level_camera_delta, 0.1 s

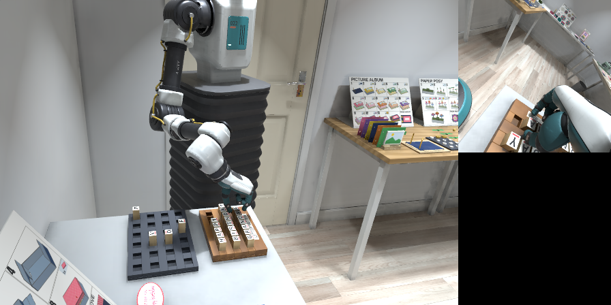R 63 543 814, 4 100 1, 97 -4 25, 16, tips 15 25 124, 15 69 126, 6 43 72, -10 40 62, -22 39 57. Base. Camera 578, 3 41 91, 100 -7 0

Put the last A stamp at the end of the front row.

R500499500500500500501t500499500i499500500m501500502r500500501l500501502 B500500500
